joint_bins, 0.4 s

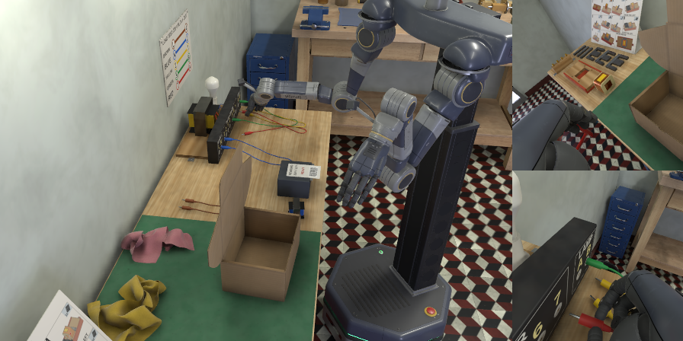R joints 68 25 -36 67 -24 -64 103, 394 -636 30, 37 -21 -90, -49 -87 0, 2, tips 19 34 106, 19 57 108, 6 44 66, -10 42 59, -21 41 54. L joints -1 34 20 123 -15 -116 13, 448 302 306, 13 -17 -98, -78 -63 0, 96, tips 15 12 123, 21 -106 124, 4 -106 125, -13 -107 122, -28 -104 102. Torso joints 667. Base. Camera 1038 1193 1089, -29 -77 -57, -93 36 -1

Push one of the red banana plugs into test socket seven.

128 128 128 128 128 128 128 0 128 128 128 128 128 128 128 128 128 128 128 129 128 128 128 128 128 128 128 128 128 128 255 128 128 128 128 128 128 128 128 128 128 128 128 128 128 128 128 128 128 128
